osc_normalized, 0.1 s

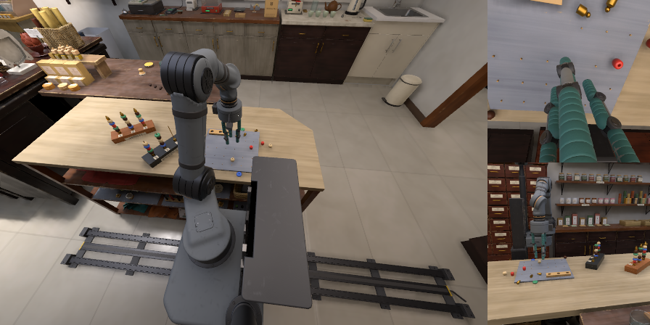R 62 -460 86, 1 -1 -100, -64 -77 0, 42. Camera -53 96 661, 6 -59 -81, -100 -10 0

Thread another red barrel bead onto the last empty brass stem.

[-0.133, -0.017, -0.032, 0.000, 0.000, 0.000, 0.35]
